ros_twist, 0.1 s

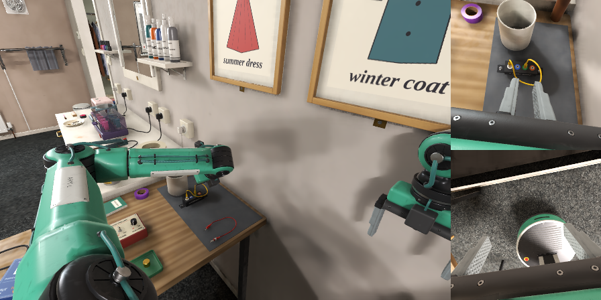R 570 97 267, 0 0 -100, 0 -100 0, 110. L 472 679 147, 7 66 -75, 99 -10 0, 22. Camera 111 75 632, 55 70 -45, 79 -62 0

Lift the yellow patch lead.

right_twist: {linear: {x: -0.001, y: 0.006, z: -0.001}, angular: {x: 0.00, y: 0.00, z: 0.00}}
right_gripper: {position: 0.110}
left_twist: {linear: {x: -0.001, y: 0.004, z: -0.002}, angular: {x: 0.00, y: 0.00, z: 0.00}}
left_gripper: {position: 0.022}
